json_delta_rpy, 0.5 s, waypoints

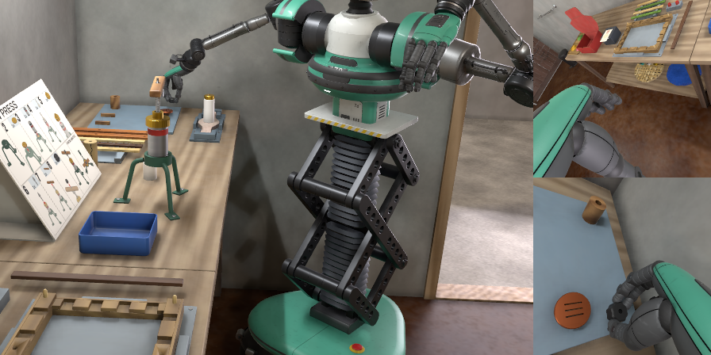R 3 -792 860, 0 0 -100, 7 -100 0, 19, tips 15 29 124, 23 64 125, 6 63 125, -10 41 59, -21 40 53. L 417 397 1198, 0 0 -100, -100 0 0, 96, tips 15 12 123, 21 -106 124, 4 -106 125, -13 -107 122, -28 -104 102. Base. Camera 1637 1009 1472, -73 -59 -35, -65 76 5

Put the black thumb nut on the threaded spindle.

{"right": {"position": {"x": 100.4, "y": 74.9, "z": 71.1}, "rotation": {"roll": 0.2, "pitch": 0.0, "yaw": 0.3}, "grip": 0.05, "thumb": {"thumb_x": 0.7, "thumb_y": 9.8, "thumb_z": -2.5}, "index": {"index_x": -0.5, "index_y": -4.3, "index_z": -0.5}, "middle": {"middle_x": -0.1, "middle_y": -4.1, "middle_z": -1.6}, "ring": {"ring_x": -0.9, "ring_y": 1.7, "ring_z": -2.5}, "little": {"little_x": 0.0, "little_y": 1.0, "little_z": -2.0}}, "left": {"position": {"x": 0.3, "y": 0.3, "z": -0.2}, "rotation": {"roll": 0.1, "pitch": 0.2, "yaw": 0.0}}, "base": {"forward": 0.3, "left": 0.3, "turn_left": 0.0}}
